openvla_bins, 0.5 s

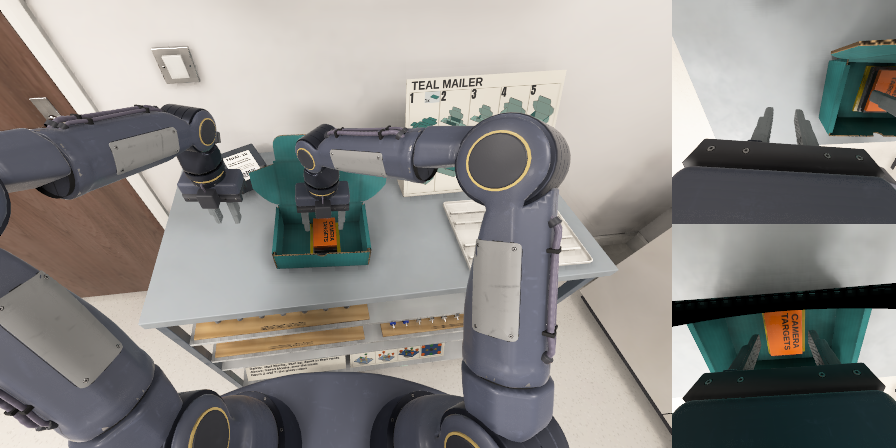R -29 1 718, 0 61 79, 100 -5 4, 69. L -236 -16 658, 1 61 79, 100 1 -2, 30. Base. Head 0 52. Camera 1492, 0 -61 -79

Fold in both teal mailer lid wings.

146 107 101 130 90 91 69 138 122 117 131 172 172 70 128 128 128 128 128
